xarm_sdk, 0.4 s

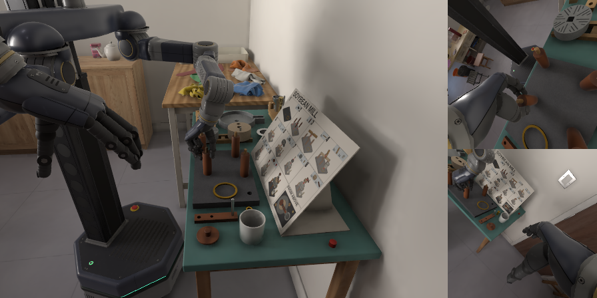R 440 -510 1094, 0 0 -100, 82 57 0, 96, tips 15 -12 123, 21 106 124, 4 106 125, -13 107 122, -28 104 102. L 457 -66 841, 26 -6 -96, 94 -20 26, 23, tips 15 -28 124, 23 -66 125, 5 -67 126, -10 -43 56, -22 -42 51. Base. Camera 707 -766 1301, -23 83 -51, 97 26 -1
right.set_servo_cartesian([439.9, -509.9, 1093.5, -179.9, 0.0, 125.1])
right.set_gripper_position(850)
right.move_thumb(15.0, -12.0, 123.1)
right.move_index(21.1, 105.6, 124.2)
right.move_middle(4.0, 106.3, 125.3)
right.move_ring(-12.5, 106.7, 121.6)
right.move_little(-28.1, 104.4, 102.2)
left.set_servo_cartesian([457.2, -65.8, 840.8, 164.6, 0.2, 78.2])
left.set_gripper_position(206)
left.move_thumb(14.7, -28.2, 124.1)
left.move_index(23.0, -66.3, 125.2)
left.move_middle(4.7, -66.8, 125.6)
left.move_ring(-10.1, -43.1, 55.7)
left.move_little(-22.0, -42.0, 51.1)
base.move(0.0, 0.0, 0.0)

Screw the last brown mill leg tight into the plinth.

right.set_servo_cartesian([439.9, -509.5, 1094.1, -179.9, 0.1, 125.1])
left.set_servo_cartesian([458.1, -66.3, 841.1, 164.4, 0.1, 50.6])
left.set_gripper_position(73)
left.move_thumb(17.4, -66.3, 106.1)
left.move_index(20.8, -46.8, 118.3)
left.move_middle(5.0, -45.5, 116.1)
left.move_ring(-10.4, -42.5, 55.9)
left.move_little(-21.6, -42.1, 51.2)
base.move(0.0, -0.1, 0.0)
